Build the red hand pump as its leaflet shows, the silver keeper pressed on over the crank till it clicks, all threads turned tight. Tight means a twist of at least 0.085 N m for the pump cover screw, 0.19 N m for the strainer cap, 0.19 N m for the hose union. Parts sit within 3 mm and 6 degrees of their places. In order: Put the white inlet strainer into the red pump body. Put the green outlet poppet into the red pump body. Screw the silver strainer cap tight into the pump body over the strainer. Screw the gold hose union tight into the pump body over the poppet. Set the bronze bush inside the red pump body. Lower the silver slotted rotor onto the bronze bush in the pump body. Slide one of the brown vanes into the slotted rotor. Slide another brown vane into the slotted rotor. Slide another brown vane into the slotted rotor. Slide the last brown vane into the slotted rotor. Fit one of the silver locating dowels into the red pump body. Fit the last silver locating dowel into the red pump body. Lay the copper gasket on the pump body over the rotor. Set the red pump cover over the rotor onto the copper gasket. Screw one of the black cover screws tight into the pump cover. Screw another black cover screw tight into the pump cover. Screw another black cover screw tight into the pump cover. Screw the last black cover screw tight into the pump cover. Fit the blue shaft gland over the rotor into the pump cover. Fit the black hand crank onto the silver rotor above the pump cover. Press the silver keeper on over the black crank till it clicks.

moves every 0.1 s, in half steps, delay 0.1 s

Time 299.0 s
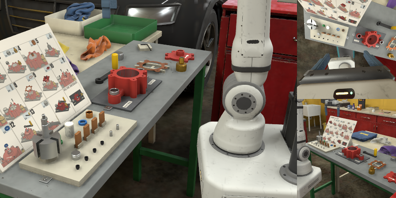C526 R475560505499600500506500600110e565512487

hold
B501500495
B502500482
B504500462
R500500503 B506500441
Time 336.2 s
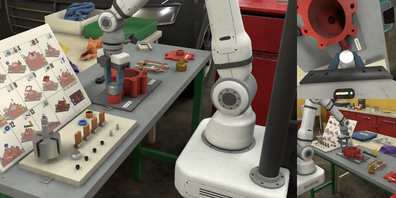C526 R473631533499600500566501425043e540516502

R502500501500620500500
R502500501500612500500
R502500501500574500500
hold
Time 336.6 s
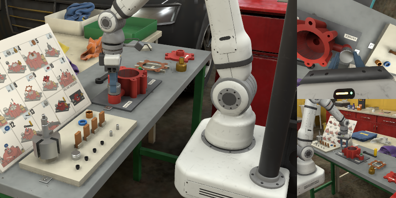C526 R473631533499600500491500400043e540516502

R502500501500506500500
hold
hold
R500500500500452500510
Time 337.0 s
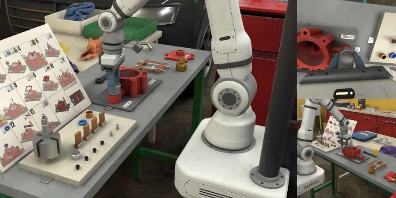C526 R473631533499600500477500403043e540516502

R500500500500406500507
R502500501500380500500
R500500500500380500500
R500500500500380500500
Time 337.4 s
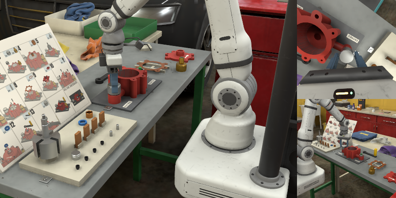C526 R473631533499600500528500404050e540516502

R500500500500380500500
R500500500500380500500
R500500500500380500500
R500500500500380500500
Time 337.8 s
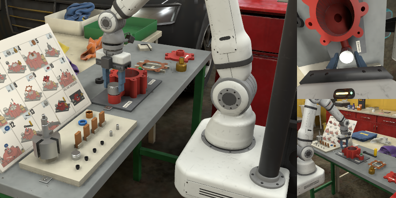C526 R473631533499600500590501456050e540516502

R500500500500380500500
R500498500500380500500
R500498500500380500500
R500500500500380500500
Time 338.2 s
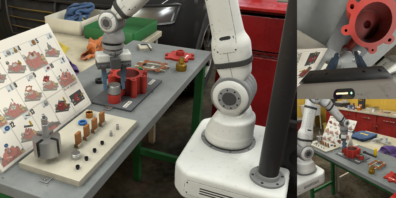C526 R473631533499600500593501537050e540516502

R500500500500380500500
R500500500500380500500
R500500500500380500500
R502500501500380500500
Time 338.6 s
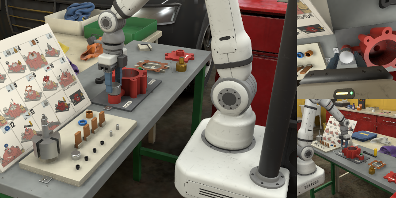C526 R473631533499600500534501594050e540516502

R500500500500380500500
R500500500502380501500
R501500498502380501500
R501500498500380500500
